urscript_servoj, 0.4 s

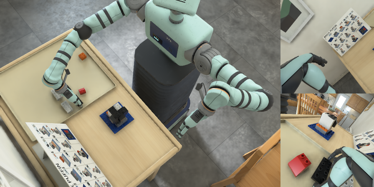R joints 73 35 -58 47 140 -94 -35, 568 -134 865, -25 0 -97, 6 100 -1, 45, tips 14 -1 100, 13 76 100, 5 37 62. L joints 18 103 30 110 134 -109 66, 398 396 1218, 0 0 -100, -100 0 0, 81, tips 13 10 103, 18 -89 104, 3 -90 105. Torso joints 239. Base. Camera 876 514 2324, -36 -28 -89, -72 69 7
servoj([1.2655, 0.6102, -1.0106, 0.8271, 2.4364, -1.6458, -0.6181]) # right
rq_move(112) # right
set_thumb([0.014, -0.001, 0.100]) # right
set_index([0.013, 0.076, 0.100]) # right
set_middle([0.005, 0.037, 0.062]) # right
servoj([0.3180, 1.7920, 0.5214, 1.9262, 2.3345, -1.9026, 1.1472]) # left
rq_move(0) # left
set_thumb([0.013, 0.010, 0.103]) # left
set_index([0.018, -0.089, 0.104]) # left
set_middle([0.003, -0.090, 0.105]) # left
set_torso([0.239])
set_base([0.000, 0.000, 0.0000])

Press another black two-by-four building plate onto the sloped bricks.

servoj([1.2559, 0.6116, -1.0071, 0.8331, 2.4362, -1.6381, -0.6255]) # right
rq_move(179) # right
set_thumb([0.013, 0.008, 0.097]) # right
set_index([0.013, 0.071, 0.099]) # right
servoj([0.3177, 1.7896, 0.5268, 1.9270, 2.3370, -1.9092, 1.1509]) # left
set_base([0.000, 0.000, 0.0003])
